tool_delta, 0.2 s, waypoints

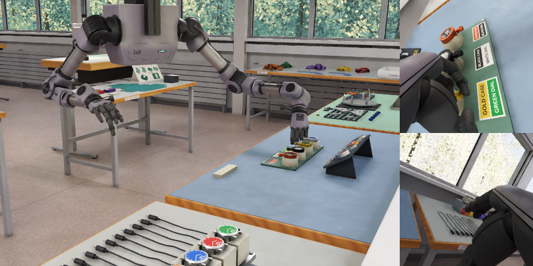R -301 373 1566, 45 78 -43, 32 -59 -74, 96, tips 15 -12 123, 26 105 124, 5 106 125, -16 106 122, -40 102 103. L 420 528 1903, 0 100 0, 20 0 98, 9, tips 16 -30 108, 22 -63 110, 5 -44 74, -11 -40 66, -27 -38 59. Base. Camera 563, 0 24 97, 100 -1 0

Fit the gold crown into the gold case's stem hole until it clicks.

Rt500500500 L493498500500500501501t500500500i500500500m500500500r500500499l500500500 B500499500
